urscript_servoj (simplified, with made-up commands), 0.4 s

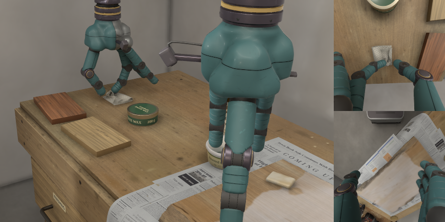R joints -27 51 -9 79 -13 58 -62, 751 57 234, 0 0 -100, 0 100 0, 202, tips 0 -119 232, 37 116 235, 0 116 235, -37 116 235. L joints 60 34 -8 93 -7 36 -18, 318 830 47, -1 -1 -100, -74 -68 1, 23, tips 0 29 231, 37 -158 212, 0 -23 234, -37 -157 213. Torso joints 231. Camera 740 -569 598, -14 90 -40, 99 17 3
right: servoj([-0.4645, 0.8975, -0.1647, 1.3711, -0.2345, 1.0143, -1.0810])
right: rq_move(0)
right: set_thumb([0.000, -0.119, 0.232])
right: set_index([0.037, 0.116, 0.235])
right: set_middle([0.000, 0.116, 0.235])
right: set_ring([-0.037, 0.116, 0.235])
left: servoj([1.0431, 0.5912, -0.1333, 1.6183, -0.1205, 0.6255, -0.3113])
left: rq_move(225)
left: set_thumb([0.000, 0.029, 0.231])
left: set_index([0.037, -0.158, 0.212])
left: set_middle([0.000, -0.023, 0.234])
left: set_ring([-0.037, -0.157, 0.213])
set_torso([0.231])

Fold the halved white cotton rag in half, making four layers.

left: servoj([1.0480, 0.5833, -0.1339, 1.6423, -0.1203, 0.6083, -0.3158])
left: rq_move(232)
left: set_thumb([0.000, 0.026, 0.232])
left: set_index([0.037, -0.164, 0.207])
left: set_middle([0.000, -0.022, 0.235])
left: set_ring([-0.037, -0.164, 0.207])
